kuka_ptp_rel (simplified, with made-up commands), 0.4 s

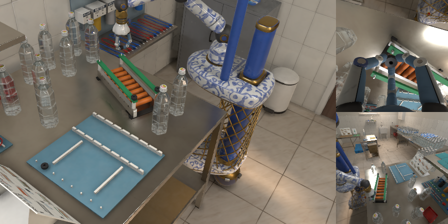R joints -26 48 37 62 -28 78 -105, 477 407 172, 1 0 -100, -96 27 0, 22, tips 0 -20 146, 16 8 145, -17 8 146. Torso joints 577. Base. Camera -660 1675 1200, 40 -64 -66, -80 -59 9

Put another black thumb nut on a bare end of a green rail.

PTP_REL {A1 0.46, A2 -0.17, A3 -0.06, A4 1.73, A5 -0.05, A6 -1.42, A7 0.29}
GRIP(7.5)
